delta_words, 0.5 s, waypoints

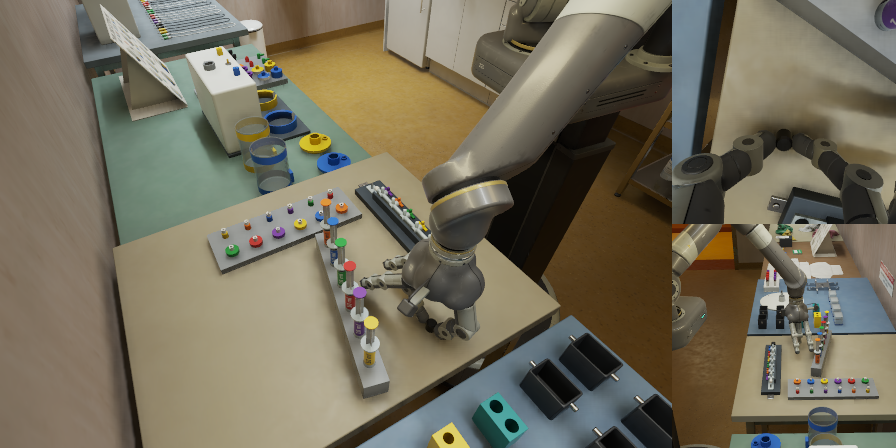R 141 574 345, 0 100 0, -68 0 74, 15, tips 0 -20 176, 30 125 157, 0 18 179, -30 125 157. Base. Camera 599, -3 70 71, 100 4 0

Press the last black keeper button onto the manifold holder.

R left 1 up 9 away 1 close 15t500527486i500487510m500459476r500487510 B500500500
